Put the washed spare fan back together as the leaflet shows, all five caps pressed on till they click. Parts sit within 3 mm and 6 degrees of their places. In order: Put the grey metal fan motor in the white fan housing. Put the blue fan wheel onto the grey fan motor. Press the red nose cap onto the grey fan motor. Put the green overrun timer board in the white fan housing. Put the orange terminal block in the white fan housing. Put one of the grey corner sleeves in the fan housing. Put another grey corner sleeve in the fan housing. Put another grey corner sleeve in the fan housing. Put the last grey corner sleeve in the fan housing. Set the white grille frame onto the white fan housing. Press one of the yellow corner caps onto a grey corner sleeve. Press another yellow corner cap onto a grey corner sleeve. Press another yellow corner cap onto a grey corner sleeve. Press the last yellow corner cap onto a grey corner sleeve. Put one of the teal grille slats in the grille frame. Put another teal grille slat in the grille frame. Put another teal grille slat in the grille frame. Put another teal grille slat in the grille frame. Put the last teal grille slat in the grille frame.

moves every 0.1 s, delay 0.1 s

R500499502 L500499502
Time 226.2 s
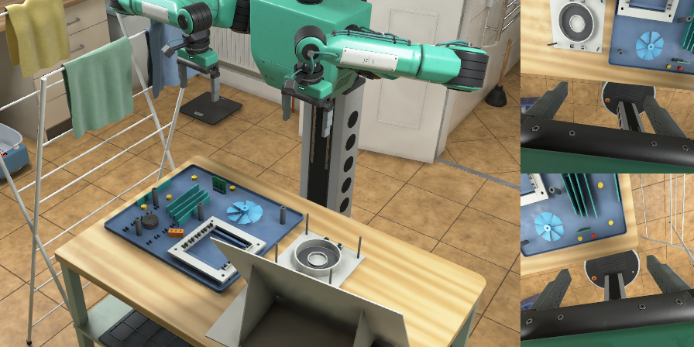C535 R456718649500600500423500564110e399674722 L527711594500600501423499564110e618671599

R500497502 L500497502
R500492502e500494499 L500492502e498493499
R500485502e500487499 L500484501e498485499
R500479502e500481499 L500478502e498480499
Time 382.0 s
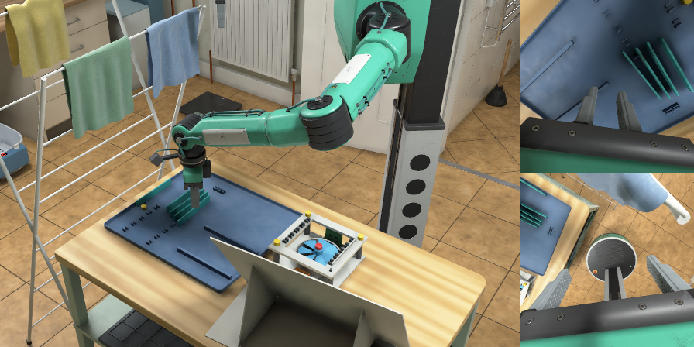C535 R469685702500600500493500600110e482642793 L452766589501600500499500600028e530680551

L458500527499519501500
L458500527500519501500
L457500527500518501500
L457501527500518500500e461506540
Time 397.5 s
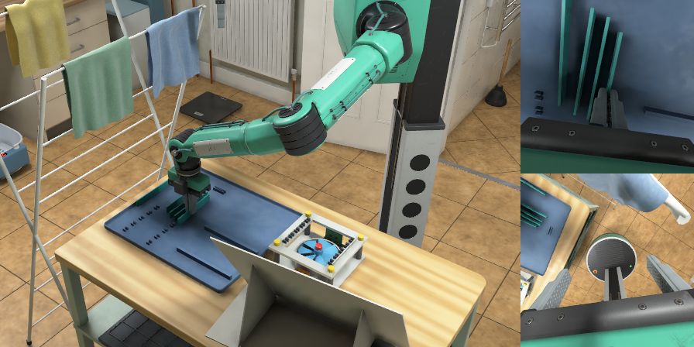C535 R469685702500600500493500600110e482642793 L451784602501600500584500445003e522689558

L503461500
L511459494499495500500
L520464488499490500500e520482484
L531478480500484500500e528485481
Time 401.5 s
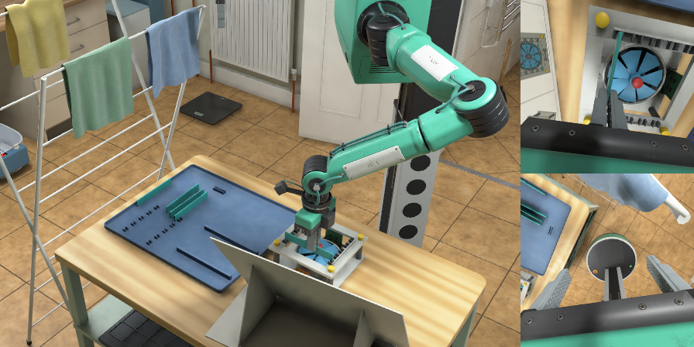C535 R469685702500600500493500600110e482642793 L532769546500600500558500581003e611666542

L500504501
L500503501
L501502501
L501499501
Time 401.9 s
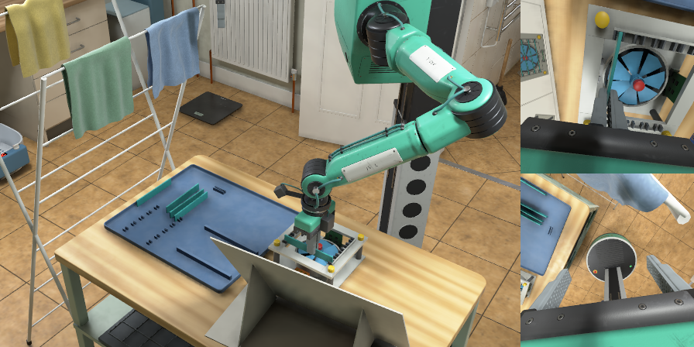C535 R469685702500600500493500600110e482642793 L532771546500600500559500581003e610666541

hold
hold
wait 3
L501499501500500500510
L501499501500500500509
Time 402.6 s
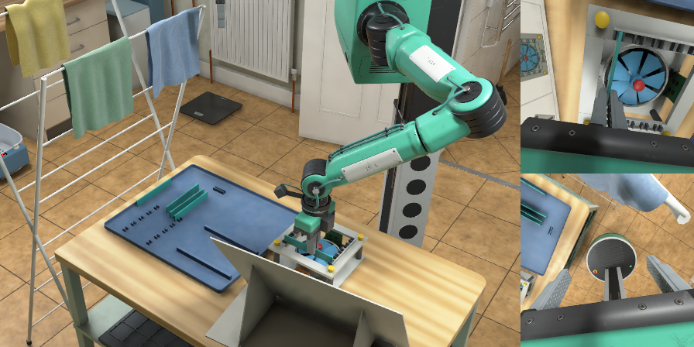C535 R469685702500600500493500600110e482642793 L532771546501600500558500581013e610666541

hold
L501494501
L501486501
L497479505500503500500
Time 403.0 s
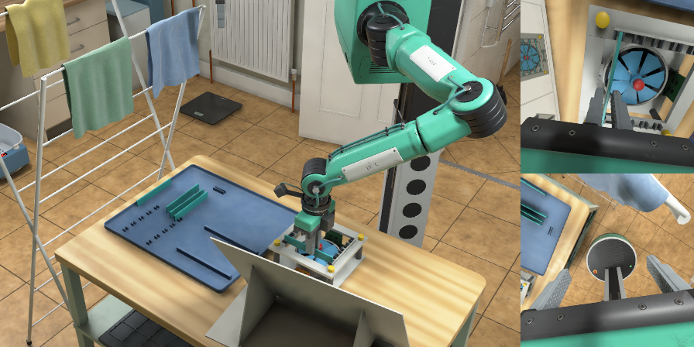C535 R469685702500600500493500600110e482642793 L532768546501600500558500581012e611666542

L488475511500507500500
L477481518499512500500
L467493525499518500500
L461500529500522500500
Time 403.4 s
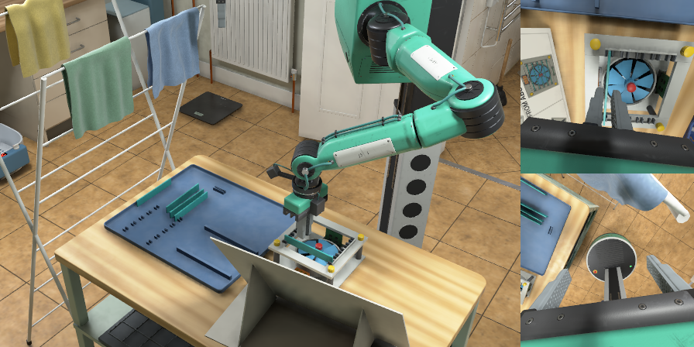C535 R469685702500600500493500600110e482642793 L522761553500600499572500569012e605667540

L459501530500522500503
L460500531500522500500
L461500531500522500495
L461500531500522501500
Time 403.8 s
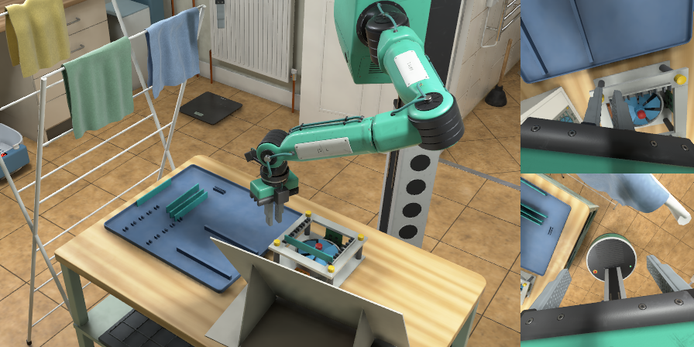C535 R469685702500600500493500600110e482642793 L504762566501600500591499540010e584672537

L460500531500522501500
L460500530500522500500e448509505
L460500530500522500500e448506508
L460500530500522501500
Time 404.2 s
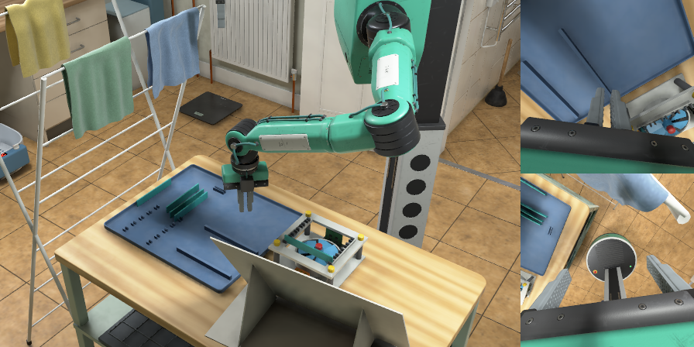C535 R469685702500600500493500600110e482642793 L485763579501600500600499507010e562676539

L461501531500522501500
L461501531500522500500
L461500531500522500500
L460500530500522501500
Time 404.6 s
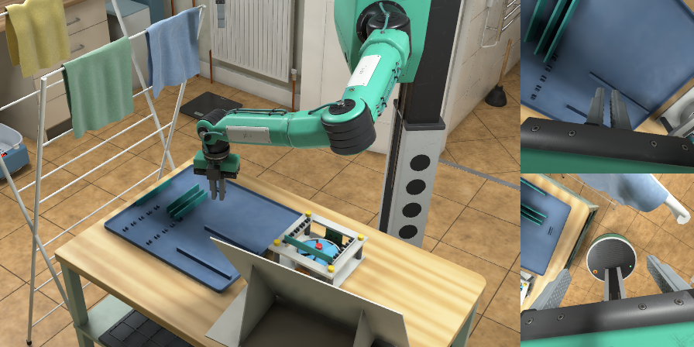C535 R469685702500600500493500600110e482642793 L467764592501600500596499473010e541680546

L460500530500522501500
L464505529500520500500e457505526
L468512526500518501500
L478522517500512501500
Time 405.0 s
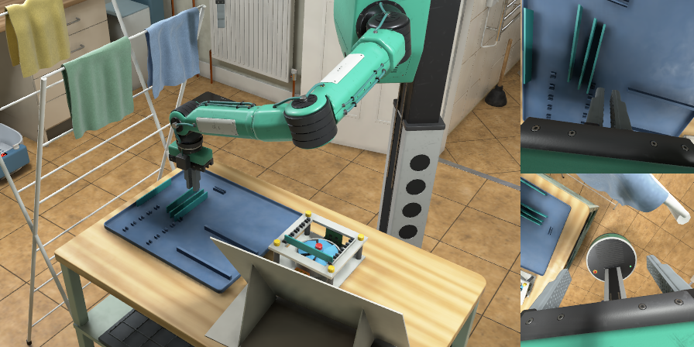C535 R469685702500600500493500600110e482642793 L450767604501600500583499445010e523683556

L491532507500505501500
L500531502
L502523500
L501512500
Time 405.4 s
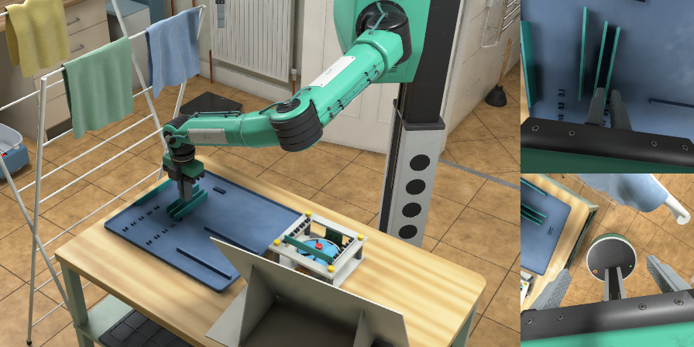C535 R469685702500600500493500600110e482642793 L447780606501600500581499441010e520689560

L501504501
hold
hold
hold
L503502503
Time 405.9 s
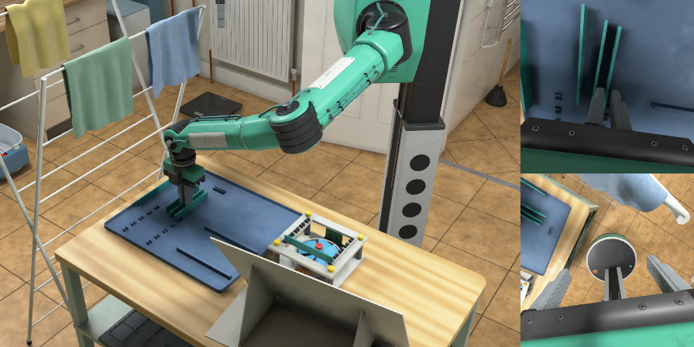C535 R469685702500600500493500600110e482642793 L447781606500600500581500441010e520690560

L504506505
L504509505
L502509503
L501508501
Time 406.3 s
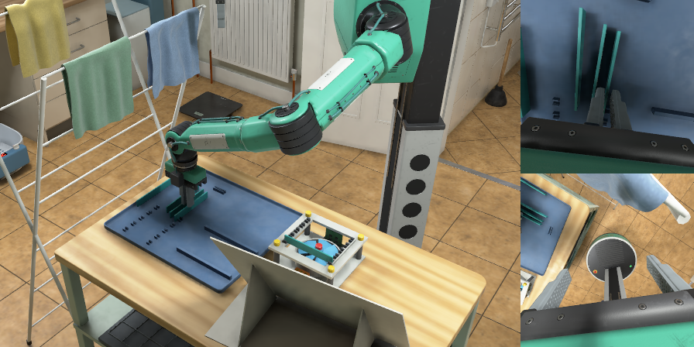C535 R469685702500600500493500600110e482642793 L448785607500600500581500441010e519692561

L501507501e494501505
Le495500504
hold
L501499500
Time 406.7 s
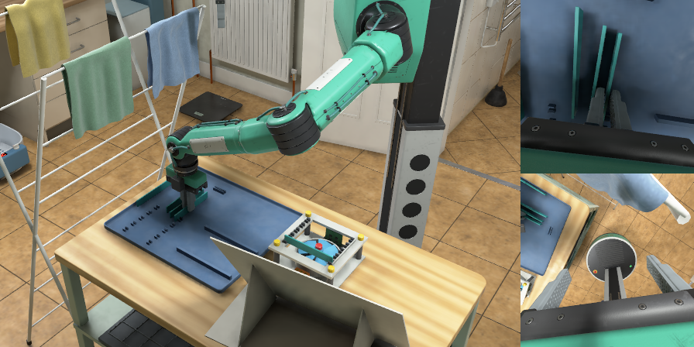C535 R469685702500600500493500600110e482642793 L448787607500600500581500441010e519692562

L501499500500500500490
hold
hold
hold
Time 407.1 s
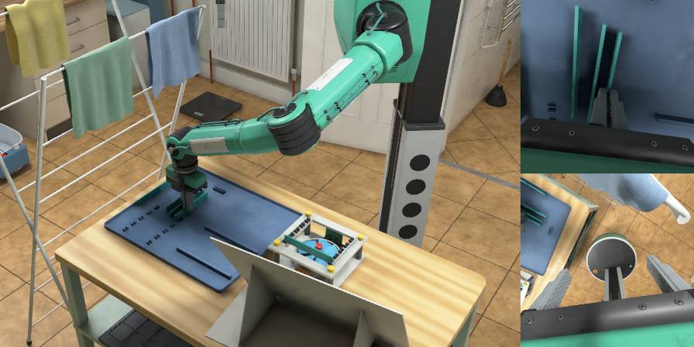C535 R469685702500600500493500600110e482642793 L448787607501600500581500441003e519692562

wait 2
L501491501
L501483501
L501472501
L503464500499499500500
